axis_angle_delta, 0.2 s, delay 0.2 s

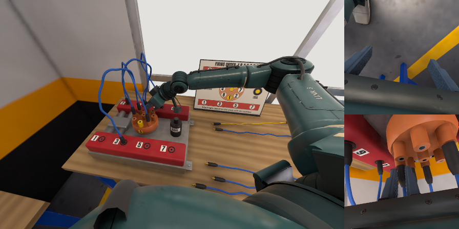R 546 -67 979, 46 55 -70, -76 64 0, 15. L 53 376 425, -1 -2 -100, 1 100 -2, 110. Base. Head -20 43. Camera 107 -28 1319, 69 -25 -68, -34 -94 0

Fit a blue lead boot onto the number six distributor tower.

right position: 0.0 -0.1 0.1; rotation: -0.82 0.57 -0.04 0.1; gripper: 2.6
left position: 0.0 0.0 0.0
base: 0.0 0.0 0.0
